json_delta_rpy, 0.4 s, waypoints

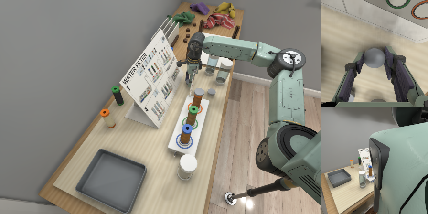R 762 -95 37, 0 0 -100, 82 -57 0, 41. Base. Camera 299 396 685, 50 -31 -81, -55 -84 -2

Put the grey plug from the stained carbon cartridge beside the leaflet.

{"arm": {"position": {"x": -0.3, "y": 0.0, "z": -1.7}, "rotation": {"roll": 0.0, "pitch": 0.1, "yaw": 0.0}, "grip": 0.50}, "base": {"forward": 0.0, "left": 0.1, "turn_left": 0.0}}
